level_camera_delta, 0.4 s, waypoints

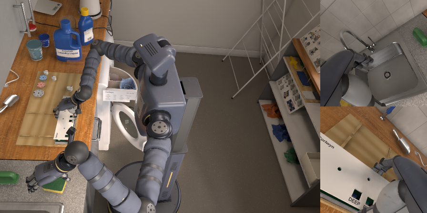R -335 1369 1040, -1 100 4, -100 -1 -2, 81, tips 15 -1 125, 24 94 125, 7 95 126, -10 42 56, -22 42 51. L -253 1029 496, 0 100 0, 99 0 17, 96, tips 15 12 123, 21 -106 124, 4 -106 125, -13 -107 122, -28 -104 102. Base. Camera 1431, 10 76 65, 99 -13 0

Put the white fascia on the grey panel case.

R501507500500500500485t500517501i499491501m500491500r499500501l501499500 L501500500 B500500500
